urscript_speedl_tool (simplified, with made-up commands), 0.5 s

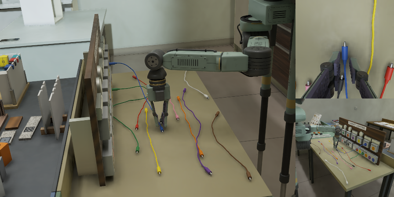R 3 692 1323, 2 99 -12, -99 0 -13, 17. Base. Camera 723, -3 41 91, 100 7 0

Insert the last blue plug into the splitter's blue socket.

speedl(in_tool([-0.002, 0.000, 0.017, 0.00, 0.00, 0.00]), a=5)
rq_move(255)
set_base([0.000, 0.000, 0.000])
